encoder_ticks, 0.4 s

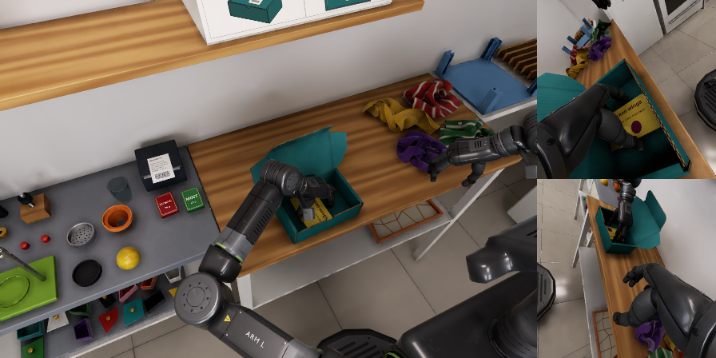R joints 85 80 -50 127 106 -76 -1, 374 -260 142, 0 0 -100, 65 76 0, 62, tips 15 8 124, 24 85 125, 6 85 125, -9 40 65, -21 39 60. L joints 85 36 -71 96 100 -70 -31, 487 55 25, -1 -1 -100, -6 100 -1, 89, tips 15 4 125, 24 -98 126, 6 -102 125, -10 -40 66, -22 -39 59. Torso joints 202. Base. Camera 96 376 833, 54 -25 -81, -40 -92 1
3015,2961,1484,3488,3255,1178,2040,62,15,8,124,24,85,125,6,85,125,-9,40,65,-21,39,60,3011,2459,1241,3140,3181,1256,1696,89,15,4,125,24,-98,126,6,-102,125,-10,-40,66,-22,-39,59,202,0,0,2048

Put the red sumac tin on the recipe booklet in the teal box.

3016,2961,1484,3490,3256,1178,2041,62,15,8,124,24,86,125,6,85,125,-10,40,66,-21,39,59,3090,2490,1275,3184,3244,1193,1750,91,15,6,124,23,-100,125,6,-99,125,-10,-40,66,-21,-39,59,202,0,0,2048
